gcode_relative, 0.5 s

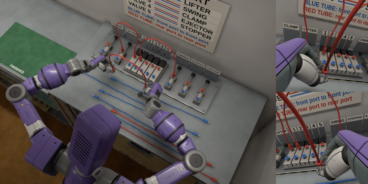R 599 26 147, 19 68 -71, 97 -26 0, 1, tips 13 36 123, 16 60 125, 7 45 62, -10 43 56. L 598 236 146, 19 -69 -70, -96 -26 0, 1, tips 13 -36 125, 16 -59 127, 7 -45 63, -10 -43 55. Base. Camera 16 -322 1482, 36 25 -90, 52 -86 -3

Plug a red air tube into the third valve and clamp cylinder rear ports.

T1 G91 G1 X19.4 Y15.5 Z-3.3 A0.0 B0.0 C-1.8 S0.1
T2 G91 G1 X16.6 Y23.9 Z-3.0 A0.2 B0.5 C5.5 S0.0
